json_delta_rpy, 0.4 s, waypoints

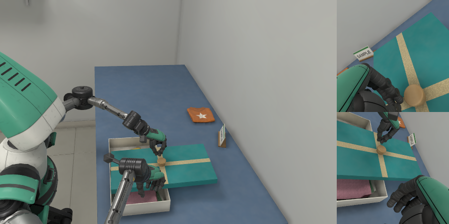R 443 -81 215, 1 0 -100, 64 77 1, 28, tips 15 25 124, 21 68 125, 4 68 125, -12 68 122, -27 70 110. L 543 208 134, 7 4 -100, -99 -13 -8, 0, tips 14 -41 124, 23 -51 125, 7 -52 126, -10 -40 66, -21 -39 60. Base. Camera 310 -812 990, 21 83 -52, 98 -21 7

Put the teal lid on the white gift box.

{"right": {"position": {"x": 0.0, "y": 0.0, "z": 0.1}, "thumb": {"thumb_x": -0.2, "thumb_y": -0.2, "thumb_z": 0.0}, "index": {"index_x": 0.1, "index_y": 0.4, "index_z": -0.1}, "middle": {"middle_x": 0.0, "middle_y": -0.1, "middle_z": 0.0}, "ring": {"ring_x": 0.0, "ring_y": 0.1, "ring_z": 0.0}, "little": {"little_x": -0.1, "little_y": -0.5, "little_z": -0.3}}, "left": {"position": {"x": 3.3, "y": -6.1, "z": 4.2}, "rotation": {"roll": -0.7, "pitch": 0.7, "yaw": -0.8}, "thumb": {"thumb_x": 1.9, "thumb_y": -8.9, "thumb_z": -3.0}, "index": {"index_x": -1.1, "index_y": 4.5, "index_z": -1.4}, "middle": {"middle_x": -0.9, "middle_y": 6.0, "middle_z": -2.9}, "ring": {"ring_x": 0.0, "ring_y": 0.0, "ring_z": -4.0}, "little": {"little_x": 1.0, "little_y": -0.5, "little_z": -3.8}}, "base": {"forward": 0.1, "left": 0.0, "turn_left": 0.0}}
